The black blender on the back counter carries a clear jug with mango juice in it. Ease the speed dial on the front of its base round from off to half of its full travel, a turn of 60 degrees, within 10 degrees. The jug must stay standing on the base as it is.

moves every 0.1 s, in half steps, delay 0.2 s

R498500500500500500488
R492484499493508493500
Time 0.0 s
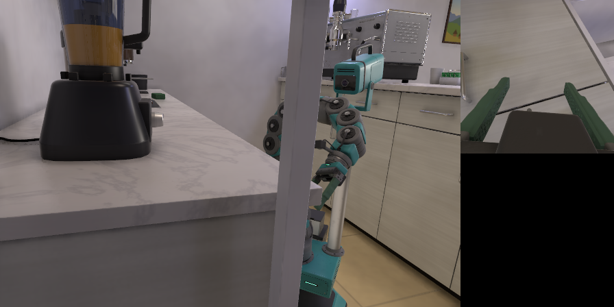C515 R558589448441566453530465412080e574528534

R483460494484520482500
R473440489475532473500
R469424486468540468500
R464412483462544463500
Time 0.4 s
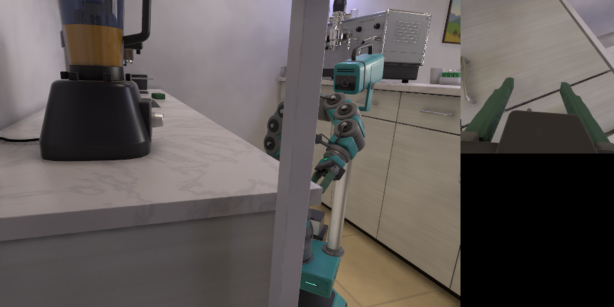C515 R555581447443568455513453413068e572526534

R458404481458548463500
R452398482456552464500
R448396484452556466500
R442396481448560467500e511478479
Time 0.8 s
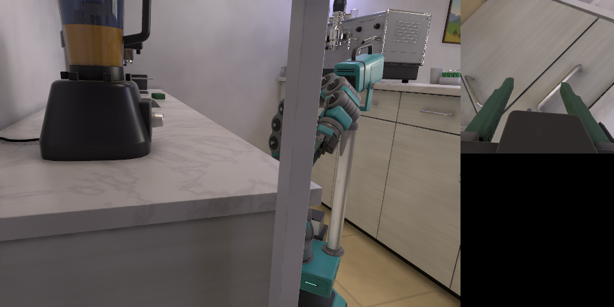C515 R547561443446571454468433434068e571520534

R434396480447564471500e512480467
R424402481447566471500
R418412480445568473500
R410424477445568475500
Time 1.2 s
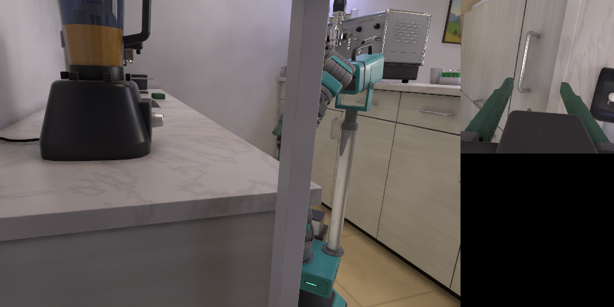C515 R533539439442568455430430486068e572515526

R402436476448568480500
R394452477454566484500
R392470477459564489500
R390482478463560493500
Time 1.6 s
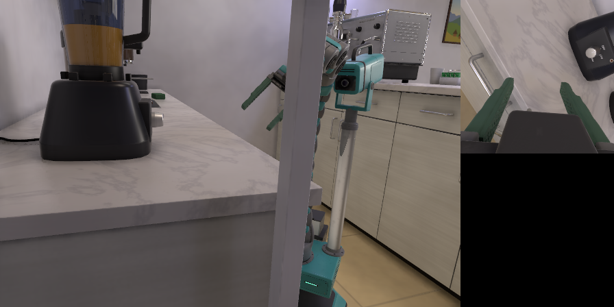C515 R513525434432563463427449546068e571513509

R394492477466558498500
R400498480470554500500
R408504481471550503500
R419508484475544505500
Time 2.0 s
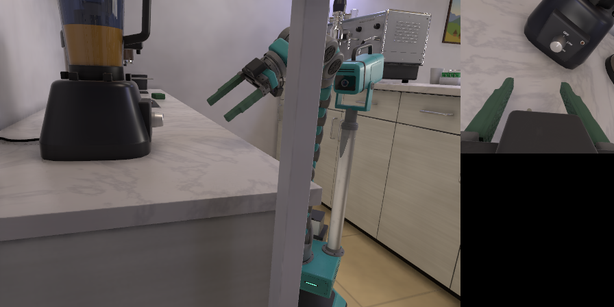C515 R490523430423560479454469583068e565517487

R433508488479538507500
R454504494485526506500
hold
hold
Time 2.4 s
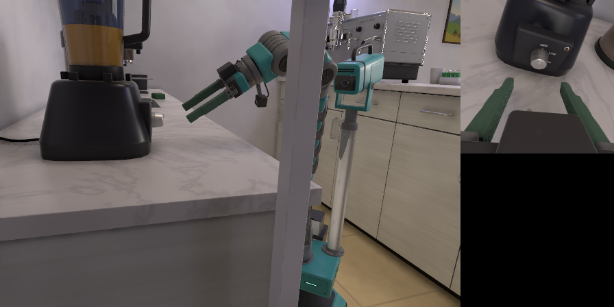C515 R476525426417556493479482596068e558524471

R500498504
hold
hold
hold
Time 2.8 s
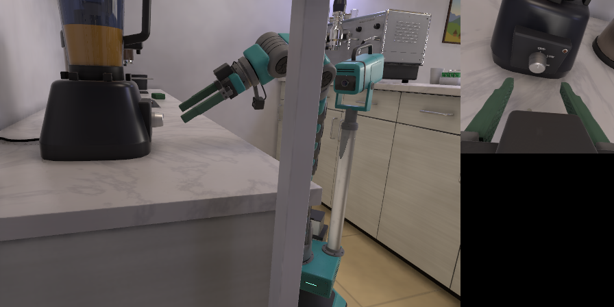C515 R476525426417555493480482596068e558524471

R498496504
hold
hold
R498502504500502500482
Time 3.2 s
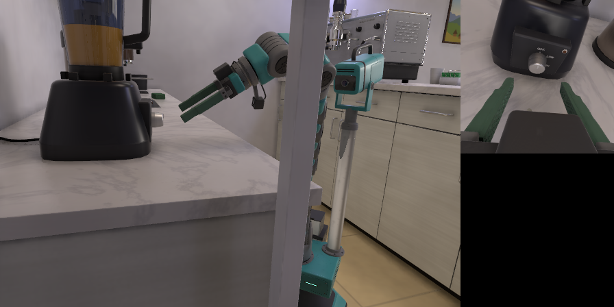C515 R476524427417555493480482596068e558524471

R486512500
R470522496
R456520497498500500500
R450514494
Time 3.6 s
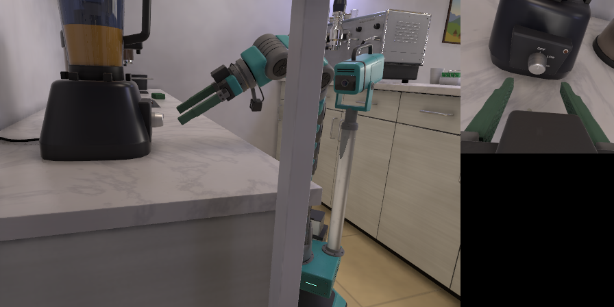C515 R472527426417555494481482597064e556524471

R459508493
R468502496
R480498500
R488500501500502502475
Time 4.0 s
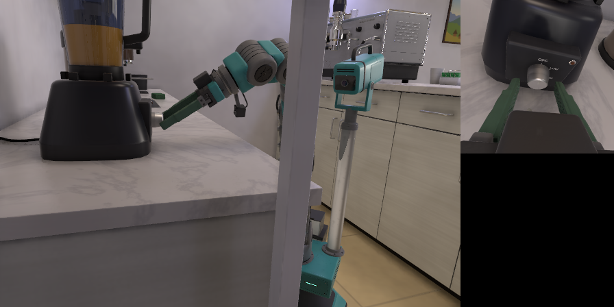C515 R464529424417555494481483597050e550527468

hold
R496500501500500500500
R498498502
hold
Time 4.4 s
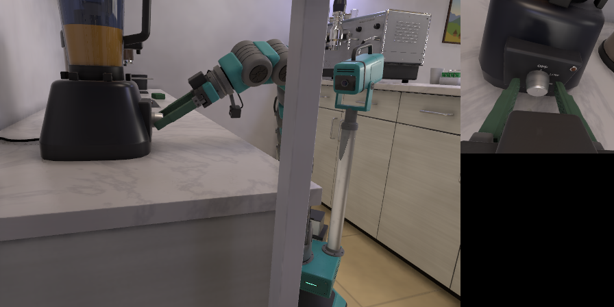C515 R462529424417555494482483597042e549527467

hold
hold
hold
R500500502490500499490
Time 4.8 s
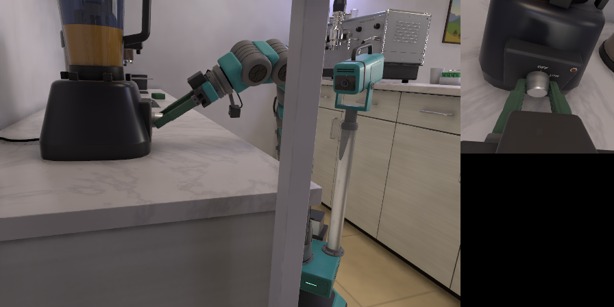C515 R462529424417555494482483597032e549528467

R500500502480500496500
R500500500473500493500
R500498500467500492500
R500498500463500493500
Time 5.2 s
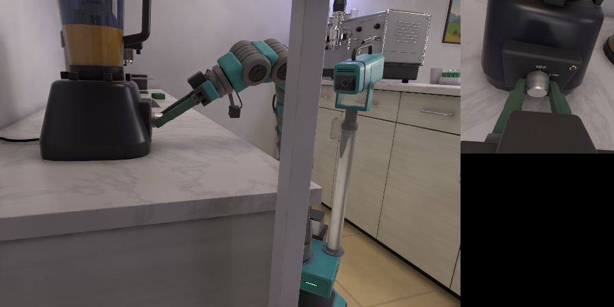C515 R462529424418556487481496598032e548525473

R500498500463500493500
R500498500463500491500
R500498500463500491500
R500498500463500491500
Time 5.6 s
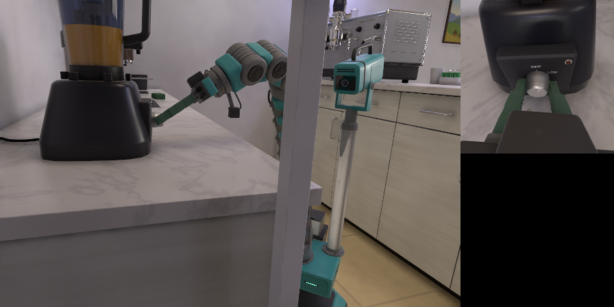C515 R462529423421554471482524595032e547521488

R500498500465500492500
R500498500465500492500e485500559
R500498500463502491500
R500496500463502491500
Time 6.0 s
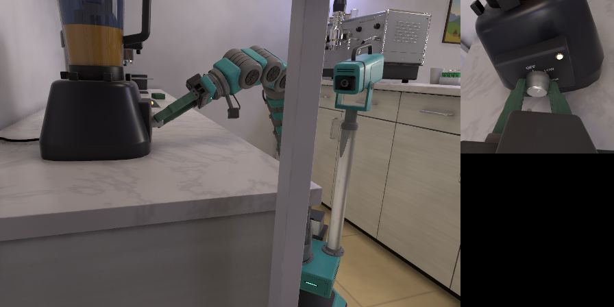C515 R462529423424548456483550585032e544520502

R498496502465502492500
R500496502469502492500
R500496502474502495500
R498496502482502496500
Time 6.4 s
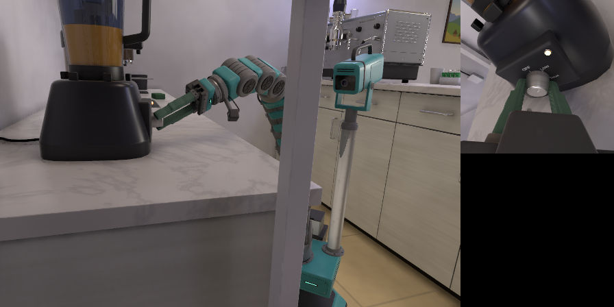C515 R462529423426539444486572568032e542521512

R498498502488502497516
hold
R498498502498502498500
hold
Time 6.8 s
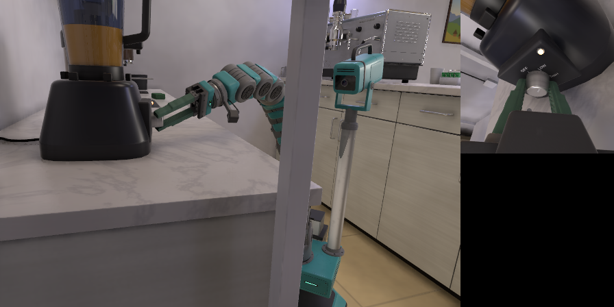C515 R462529423427534441488579561037e542521515

hold
hold
hold
hold
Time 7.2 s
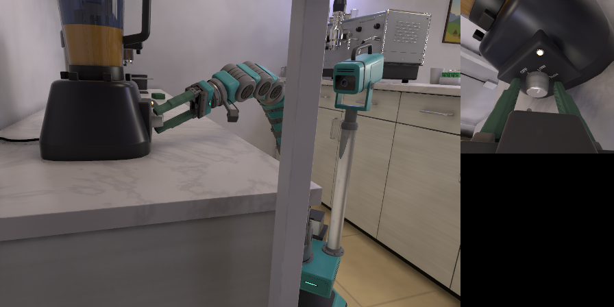C515 R462529423427535441489579561048e542521515

R504498502498500500520
R518498504
R535496508500502502500
R561492513500504504500
